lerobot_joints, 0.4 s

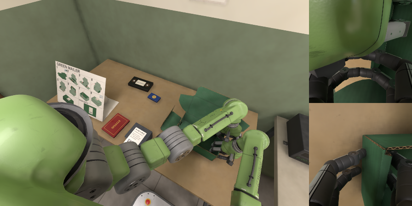R joints -1 -8 50 58 57 -123 -44, 502 -128 30, 0 24 -97, -1 97 24, 15, tips 19 4 143, 18 35 148, -18 34 149, -18 -6 144. L joints -29 29 34 33 45 -104 -30, 576 -142 87, 5 -27 -96, 4 96 -27, 0, tips 18 5 129, 18 -4 130, -18 -5 130, -18 5 130. Torso joints 718. Base. Camera 96 39 780, 55 33 -77, 51 -86 0
{"right_j1.pos": -1.1, "right_j2.pos": -8.5, "right_j3.pos": 50.4, "right_j4.pos": 57.9, "right_j5.pos": 57.1, "right_j6.pos": -123.1, "right_j7.pos": -44.1, "right_grip.pos": 12, "right_thumb_x.pos": 19.0, "right_thumb_y.pos": 4.2, "right_thumb_z.pos": 142.8, "right_index_x.pos": 18.4, "right_index_y.pos": 35.1, "right_index_z.pos": 148.5, "right_middle_x.pos": -18.4, "right_middle_y.pos": 33.8, "right_middle_z.pos": 148.7, "right_ring_x.pos": -18.4, "right_ring_y.pos": -6.3, "right_ring_z.pos": 143.9, "left_j1.pos": -29.3, "left_j2.pos": 29.0, "left_j3.pos": 33.9, "left_j4.pos": 33.2, "left_j5.pos": 44.9, "left_j6.pos": -104.0, "left_j7.pos": -29.8, "left_grip.pos": 0, "left_thumb_x.pos": 18.1, "left_thumb_y.pos": 5.4, "left_thumb_z.pos": 128.6, "left_index_x.pos": 18.4, "left_index_y.pos": -4.1, "left_index_z.pos": 129.5, "left_middle_x.pos": -18.4, "left_middle_y.pos": -5.2, "left_middle_z.pos": 130.4, "left_ring_x.pos": -18.4, "left_ring_y.pos": 4.5, "left_ring_z.pos": 130.0, "t1.pos": 717.7, "forward.pos": 0.0, "left.pos": 0.0, "turn_left.pos": 0.0}

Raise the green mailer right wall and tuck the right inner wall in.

{"right_j1.pos": -1.3, "right_j2.pos": -8.0, "right_j3.pos": 49.7, "right_j4.pos": 57.5, "right_j5.pos": 56.5, "right_j6.pos": -122.5, "right_j7.pos": -44.3, "right_grip.pos": 0, "right_thumb_x.pos": 19.0, "right_thumb_y.pos": 8.2, "right_thumb_z.pos": 141.3, "right_index_x.pos": 18.4, "right_index_y.pos": 28.1, "right_index_z.pos": 148.0, "right_middle_x.pos": -18.4, "right_middle_y.pos": 25.2, "right_middle_z.pos": 147.8, "right_ring_x.pos": -18.4, "right_ring_y.pos": -6.0, "right_ring_z.pos": 143.8, "left_j1.pos": -28.9, "left_j2.pos": 30.8, "left_j3.pos": 29.8, "left_j4.pos": 31.9, "left_j5.pos": 43.7, "left_j6.pos": -99.9, "left_j7.pos": -32.9, "left_grip.pos": 0, "left_thumb_x.pos": 18.2, "left_thumb_y.pos": -9.5, "left_thumb_z.pos": 117.4, "left_index_x.pos": 18.4, "left_index_y.pos": 22.3, "left_index_z.pos": 107.9, "left_middle_x.pos": -18.4, "left_middle_y.pos": 21.9, "left_middle_z.pos": 107.0, "left_ring_x.pos": -18.4, "left_ring_y.pos": -21.6, "left_ring_z.pos": 108.0, "t1.pos": 716.8, "forward.pos": 0.1, "left.pos": 0.0, "turn_left.pos": 0.0}
